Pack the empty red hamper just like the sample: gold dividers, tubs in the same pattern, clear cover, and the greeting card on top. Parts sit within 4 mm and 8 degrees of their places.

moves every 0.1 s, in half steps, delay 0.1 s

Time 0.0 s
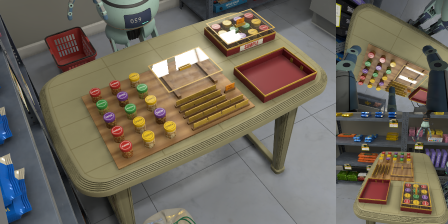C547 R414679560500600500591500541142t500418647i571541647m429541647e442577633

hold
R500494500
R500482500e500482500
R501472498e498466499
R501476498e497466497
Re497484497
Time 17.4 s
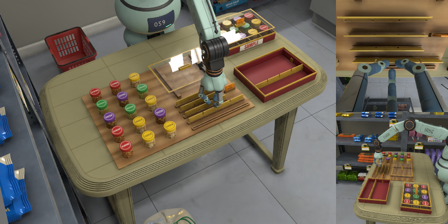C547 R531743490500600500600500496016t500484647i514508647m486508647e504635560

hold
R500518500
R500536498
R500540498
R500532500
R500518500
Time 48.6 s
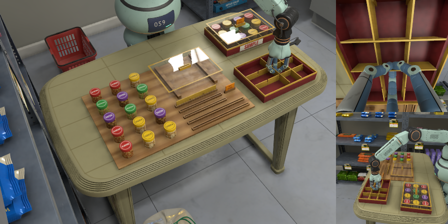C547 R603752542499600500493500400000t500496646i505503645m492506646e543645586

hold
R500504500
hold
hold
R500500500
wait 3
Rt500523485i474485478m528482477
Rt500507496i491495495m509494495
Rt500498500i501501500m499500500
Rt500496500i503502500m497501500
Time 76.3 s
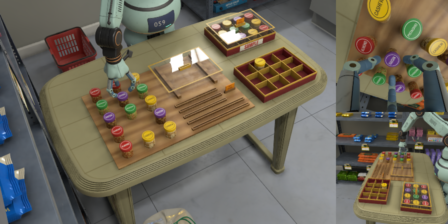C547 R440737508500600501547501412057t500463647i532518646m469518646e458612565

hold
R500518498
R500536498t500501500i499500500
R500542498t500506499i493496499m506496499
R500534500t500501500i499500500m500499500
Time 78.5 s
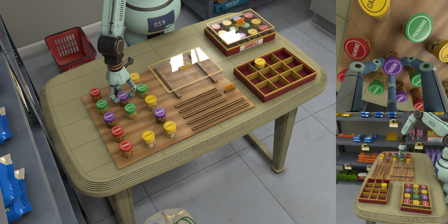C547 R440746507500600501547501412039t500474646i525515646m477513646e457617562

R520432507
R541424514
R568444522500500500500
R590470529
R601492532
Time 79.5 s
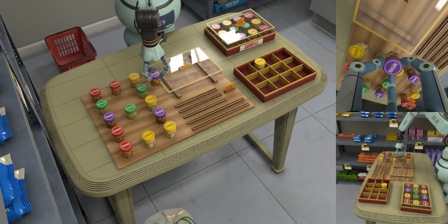C547 R477728519499600500547500412039t500474646i525515646m477513646e478598574

R604500533
R601500532
R601500532
R601500532
R605500533
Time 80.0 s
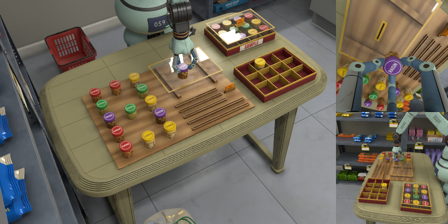C547 R509728529499600500547500412039t500474646i525515646m477513646e495597580

R604500533
R601500532
R601500532
R603500531
R603500531i480486490m521487489
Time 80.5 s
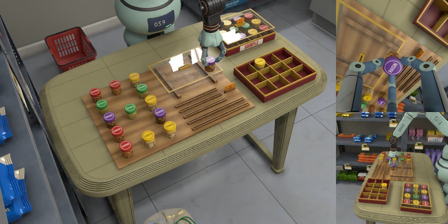C547 R534728537499600500547501412039t500474646i525515646m477513646e506598584

R602500534
R604500533
R603500531
R605500533
R603500531
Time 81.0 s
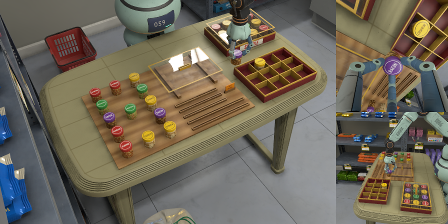C547 R566728547499600500547501412039t500474646i526515646m477513646e522605589

R601500532
R597500531
R592500528
R579500525
R565500521
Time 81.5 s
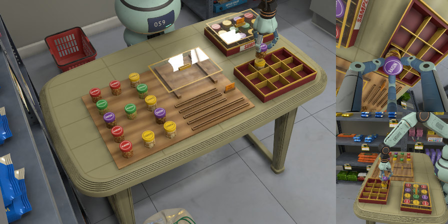C547 R593728556499600500547501412039t500474646i526515646m477513646e535615594

R545500513
R532500510
R516500506
hold
hold
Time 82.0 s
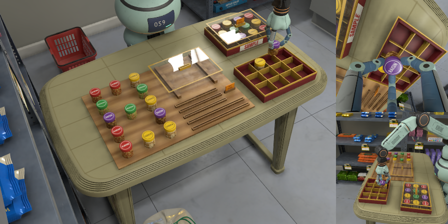C547 R602728559500600500547501412039t500474646i526515646m477513646e539619596

hold
hold
R500516500
R498534500m520486489
R498548499
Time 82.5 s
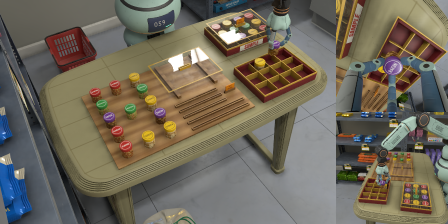C547 R602731559500600500547500412039t500474646i526515646m477513646e540621595

R498554499
R498552500
R499542502
R500532500
R500522500t500514495i484490494m515490493
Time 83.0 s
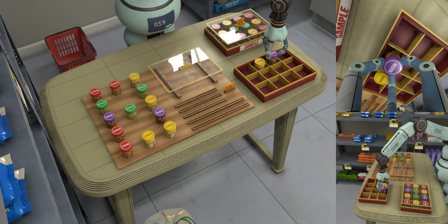C547 R601744559500600501547501412039t500474646i526515646m477513646e542628593

R500516500t500505498i494496498m505496498
Rt500499500i501500500m499500500
Rt500497500i503501500m498502500
Rt500496500i504502500m497502500
hold
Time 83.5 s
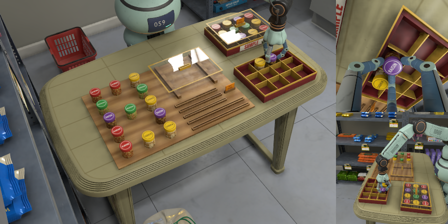C547 R601746559500600500547500412044t500471646i528516646m475514646e543630593

Ri501501500m498501500
R500496500t500498500i499500500m498501500
R500478500t500498500i499500500m498501500
R493460498t500496500i502501500m496503500
R463456491500496500500
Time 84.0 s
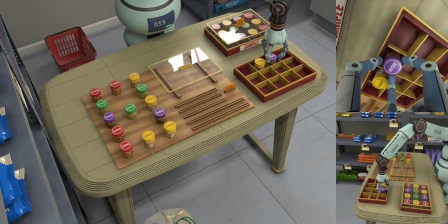C547 R602745559500600500547500412049t500467647i529517646m472516646e542628593

R431466480500494500500
R411480473500492500500t500499500
R400494472500490500500
R397500470500488500500
R399500470500488502500
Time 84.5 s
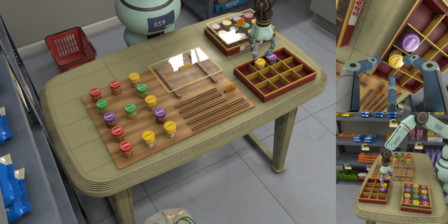C547 R580737553501600500553499415056t500464647i531518646m469518646e529612589

R397500470500490502500
R398500472500490502500
R396498471500488502500
R397500470500488502500
R400500472500490500500
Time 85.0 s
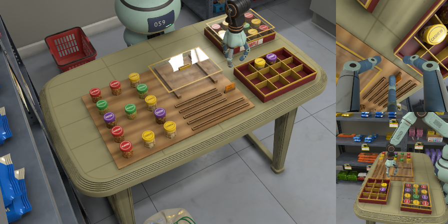C547 R552737544501600500562500422056t500464647i531518646m469518646e515605583

R397500470500490500500
R397500470500490502500
R397500470499490502500
R399500470499488502500
R400500472500488502500
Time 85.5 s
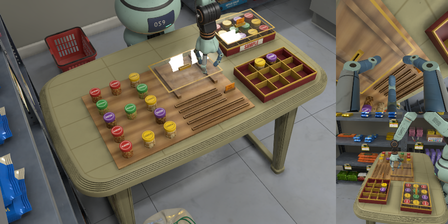C547 R524737536501600500570499428056t500464647i531518646m469518646e501601578

R397500470500490500500
R397500470500490500500
R399500470500490502500
R397500470499490502500
R397500470499490502500
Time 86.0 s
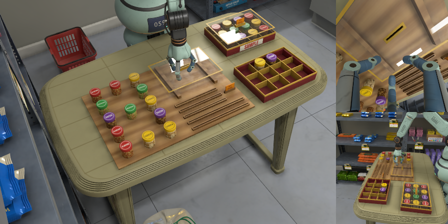C547 R498737529501600501576500435056t500464647i531518646m469518646e489601574

R402500471500488502500
R404500473500490502500
R411500475500492500500
R424500478500492500500
R437500481499492502500
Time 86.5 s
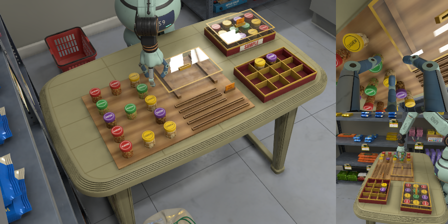C547 R469737521501600500583500444056t500464647i531518646m469518646e472603570

R455500487499494502500
R469500491
R484500494
R495500497
hold
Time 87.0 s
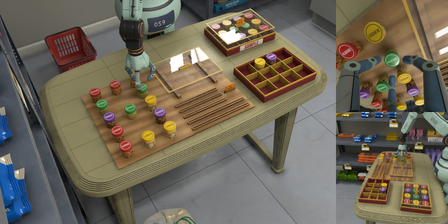C547 R460737518500600500585500447056t500464647i531518646m469518646e469605569

hold
hold
R500518502
R502536501
R502542500t500505499i494497499m506497499
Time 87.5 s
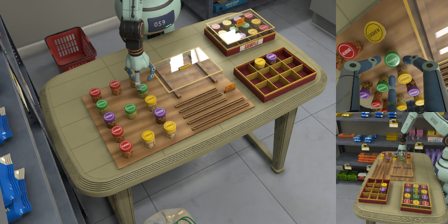C547 R460738518500600500584500446056t500464647i531518646m469518646e469605568

R500534500t500502500i499499500m501499500
R500518500t500507498i492495498m508495498
Rt500499501i501501501m499500501
Rm498501501
Rt500502501i498499501m502499501
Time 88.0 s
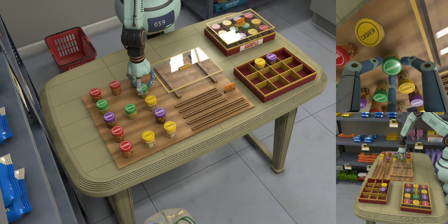C547 R460746518500600500584500447047t500468646i527516646m473515646e469610565

Rt500505500
Rm504498500
Rt500505500i496498500m504498500
Rt500503499i496498499m503498499
Rt500510496i487492495m512493495
Rt500517493i479487490m520488490
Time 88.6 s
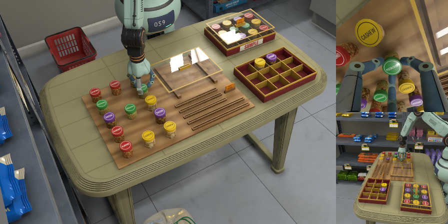C547 R460746518500600500584500446041t500472647i525515647m475514646e469610565

Rt500519492i477486488m522487489
hold
hold
R500478502
R502454501
R517432504
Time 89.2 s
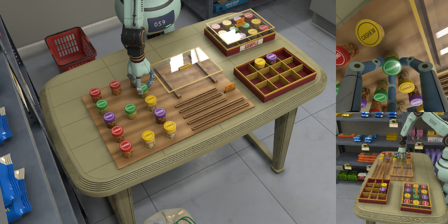C547 R460744518500600500584500447039t500472646i524514646m476514646e469609566

R539424507
R567444510
R588470515
R599488516
R602496519
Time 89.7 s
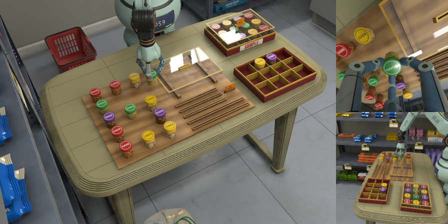C547 R477728521499600500584500446039t500472646i524514646m476514646e479597575

R604498519
R601500517
R604502519
R601500517
R603500517
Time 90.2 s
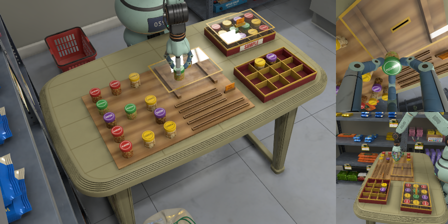C547 R505728526499600500584501446039t500472646i524514646m476514646e493598579

R602500519
R604500519
R604500519
R603500517
R605500516
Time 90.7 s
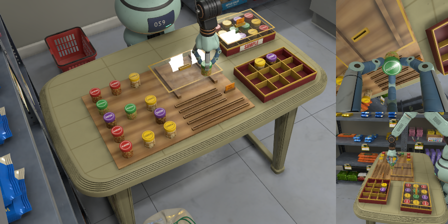C547 R531728531499600500584501446039t500472646i524514646m476514646e504600581

R603500517
R604500519
R604500519
R602500519
R601500517
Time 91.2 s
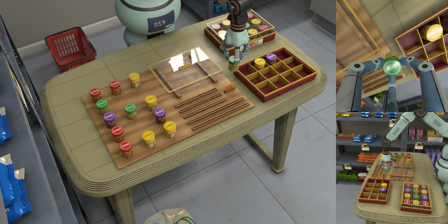C547 R562728536499600500584501446039t500472646i524514646m476514646e520609584

R603500517
R603502517
R603502517
R597500516
R591500516
